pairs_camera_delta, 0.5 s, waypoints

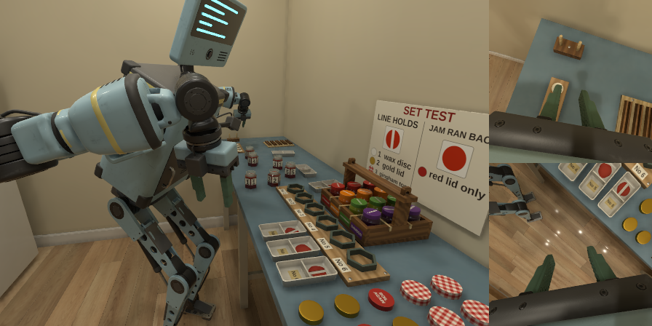R -62 70 528, 9 87 48, 90 13 -41, 55. L -29 -256 1741, -13 65 75, 97 -9 24, 30. Base. Camera 460, -1 -95 -32

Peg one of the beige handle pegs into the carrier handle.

R: position x=+0 y=+0 z=+0 | L: position x=-60 y=-7 z=+95 rotation rx=+11.9 ry=-11.2 rz=+0.8 | base forward=+0 left=+0 turn_left=+0.0
